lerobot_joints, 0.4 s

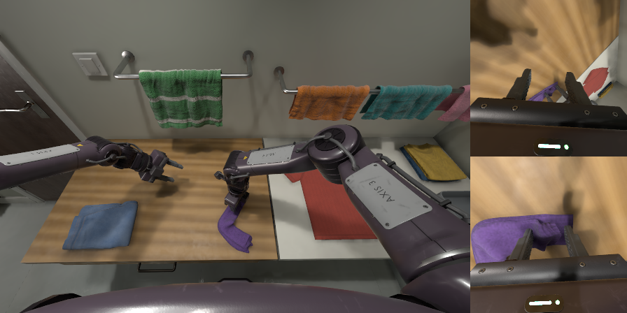R joints 76 -2 -129 62 -49 4 -79, 468 -5 796, 0 0 -100, 86 -50 0, 49. L joints 79 55 -117 79 -25 25 -17, 549 242 906, 21 -58 -79, 58 -58 58, 55. Torso joints 849. Base. Head 0 52. Camera 130 3 1553, 61 0 -79, 0 -100 0
{"right_j1.pos": 75.9, "right_j2.pos": -2.0, "right_j3.pos": -129.1, "right_j4.pos": 62.0, "right_j5.pos": -49.1, "right_j6.pos": 3.9, "right_j7.pos": -79.3, "right_grip.pos": 45, "left_j1.pos": 79.3, "left_j2.pos": 54.7, "left_j3.pos": -116.8, "left_j4.pos": 79.3, "left_j5.pos": -24.7, "left_j6.pos": 25.3, "left_j7.pos": -16.9, "left_grip.pos": 50, "t1.pos": 849.1, "forward.pos": 0.0, "left.pos": 0.0, "turn_left.pos": 0.0, "pan.pos": 0.1, "tilt.pos": 52.0}

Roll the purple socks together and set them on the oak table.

{"right_j1.pos": 75.3, "right_j2.pos": -2.5, "right_j3.pos": -129.4, "right_j4.pos": 61.0, "right_j5.pos": -49.2, "right_j6.pos": 4.5, "right_j7.pos": -79.6, "right_grip.pos": 33, "left_j1.pos": 79.4, "left_j2.pos": 54.7, "left_j3.pos": -116.8, "left_j4.pos": 79.3, "left_j5.pos": -24.7, "left_j6.pos": 25.3, "left_j7.pos": -16.9, "left_grip.pos": 50, "t1.pos": 848.8, "forward.pos": 0.2, "left.pos": 0.0, "turn_left.pos": 0.0, "pan.pos": 0.1, "tilt.pos": 51.9}
